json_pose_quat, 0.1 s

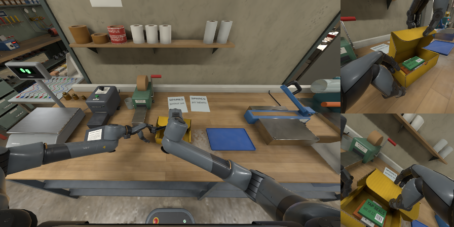R 542 -14 1048, 33 -2 -94, 94 -5 33, 44, tips 16 17 124, 26 77 124, 6 78 124, -15 73 121. L 515 119 937, -14 -57 -81, -89 44 -15, 48, tips 16 -14 123, 26 -77 125, 6 -80 124, -16 -80 121. Base. Head 0 46. Camera 125 0 1535, 70 0 -71, 0 -100 0
{"right": {"position": [0.542, -0.014, 1.048], "rotation": [0.121, 0.716, 0.677, 0.114], "gripper": 0.044, "thumb": [0.016, 0.017, 0.124], "index": [0.026, 0.077, 0.124], "middle": [0.006, 0.078, 0.124], "ring": [-0.015, 0.073, 0.121]}, "left": {"position": [0.515, 0.119, 0.937], "rotation": [0.216, 0.483, -0.819, 0.221], "gripper": 0.048, "thumb": [0.016, -0.014, 0.123], "index": [0.026, -0.077, 0.125], "middle": [0.006, -0.080, 0.124], "ring": [-0.016, -0.080, 0.121]}, "base": [0.000, 0.000, 0.000], "head": [0.001, 0.800]}

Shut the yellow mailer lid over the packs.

{"right": {"position": [0.545, -0.014, 1.041], "rotation": [0.110, 0.717, 0.681, 0.099], "gripper": 0.029, "thumb": [0.017, 0.025, 0.123], "index": [0.026, 0.073, 0.124], "middle": [0.006, 0.076, 0.124], "ring": [-0.015, 0.072, 0.121]}, "left": {"position": [0.541, 0.127, 0.962], "rotation": [0.221, 0.472, -0.827, 0.213], "index": [0.026, -0.079, 0.125]}}
